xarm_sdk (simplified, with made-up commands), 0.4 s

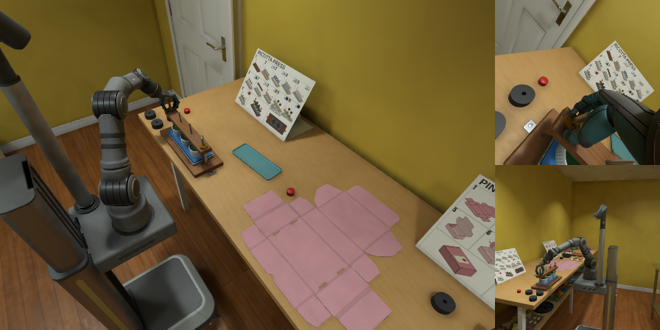R 408 393 1015, 0 -1 -100, 100 0 0, 24, tips 12 21 104, 21 58 105, 5 57 105. Base. Camera 42 -739 1780, 41 58 -71, 82 -58 0
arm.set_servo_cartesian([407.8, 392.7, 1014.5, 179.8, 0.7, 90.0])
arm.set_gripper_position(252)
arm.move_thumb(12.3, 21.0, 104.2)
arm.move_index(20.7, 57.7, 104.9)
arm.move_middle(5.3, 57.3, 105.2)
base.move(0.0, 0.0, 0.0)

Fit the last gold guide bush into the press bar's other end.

arm.set_servo_cartesian([407.4, 400.3, 1025.9, 179.8, 0.7, 91.0])
arm.set_gripper_position(341)
arm.move_thumb(12.2, 16.0, 104.2)
arm.move_index(20.7, 63.2, 104.9)
arm.move_middle(5.3, 62.7, 105.2)
base.move(0.2, 0.0, 0.0)
